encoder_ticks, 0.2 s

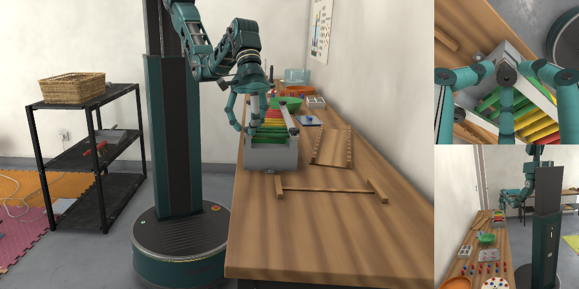R joints -5 41 81 -10 -83 -167, 638 31 116, 0 0 -100, -98 17 0, 35, tips 0 -26 152, 22 13 152, -23 13 152. Torso joints 636. Base. Camera 1378 -324 355, -89 32 -33, 34 94 -1
1990,2515,2973,1938,1099,146,35,0,-26,152,22,13,152,-23,13,152,636,0,0,2048

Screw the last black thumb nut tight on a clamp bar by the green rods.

1990,2515,2973,1938,1099,146,17,0,-19,152,15,8,151,-14,8,151,636,0,0,2048
